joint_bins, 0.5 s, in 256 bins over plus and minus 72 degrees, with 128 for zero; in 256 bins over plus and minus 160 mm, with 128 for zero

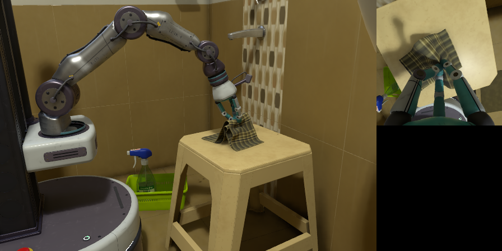R joints 15 43 78 36 118, 570 -132 504, 39 -10 -92, -63 -75 -19, 0, tips 0 1 121, 7 4 128, -4 2 126. Torso joints 152. Camera 87 -966 785, 34 89 -30, 93 -37 -3

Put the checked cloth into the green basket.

124 116 108 160 128 137 128 128 128 128 128 128 128 128 128 128
